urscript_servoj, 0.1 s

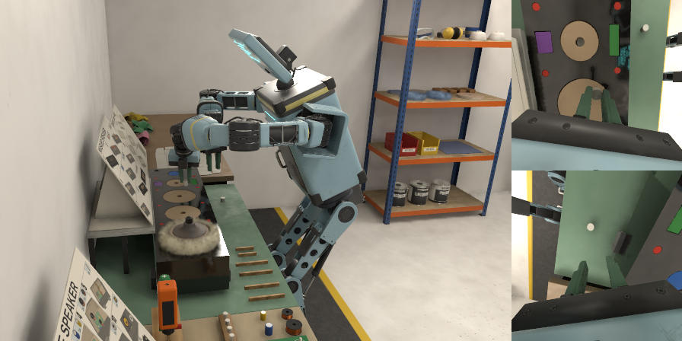R joints 110 38 -94 127 84 -86 149, 369 -123 146, -2 1 -100, 87 50 -1, 34. L joints 123 32 -104 95 106 -69 135, 510 95 183, -5 -25 -97, -97 26 -1, 18. Torso joints 426. Base. Camera 665 1783 835, -23 -91 -34, -97 23 3
servoj([1.9201, 0.6575, -1.6372, 2.2108, 1.4694, -1.5041, 2.6065]) # right
rq_move(176) # right
servoj([2.1441, 0.5500, -1.8137, 1.6645, 1.8547, -1.1989, 2.3510]) # left
rq_move(214) # left
set_torso([0.426])
set_base([0.000, 0.000, 0.0000])

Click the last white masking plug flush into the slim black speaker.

servoj([1.8682, 0.5599, -1.7121, 2.2256, 1.3609, -1.4678, 2.7368]) # right
servoj([2.1470, 0.5507, -1.8124, 1.6658, 1.8554, -1.2000, 2.3520]) # left
rq_move(255) # left
set_torso([0.425])
